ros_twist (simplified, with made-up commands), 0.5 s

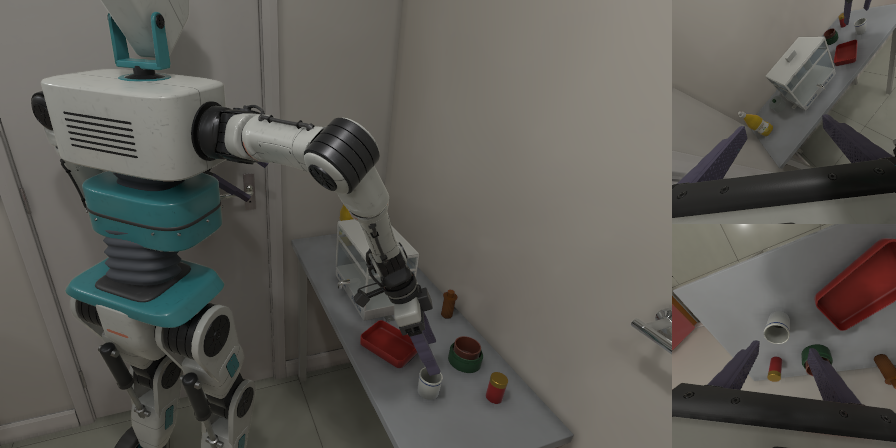R 84 -662 102, 11 -43 -89, 97 26 0, 82. L 354 -73 306, 33 -75 -57, -90 -8 -42, 128. Camera -653 -699 773, 83 31 -46, 36 -93 4

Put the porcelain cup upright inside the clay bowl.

right_twist: {linear: {x: -0.031, y: 0.004, z: -0.030}, angular: {x: 0.01, y: 0.00, z: -0.01}}
right_gripper: {position: 0.082}
left_twist: {linear: {x: 0.000, y: 0.000, z: 0.000}, angular: {x: 0.00, y: 0.00, z: 0.00}}
left_gripper: {position: 0.128}
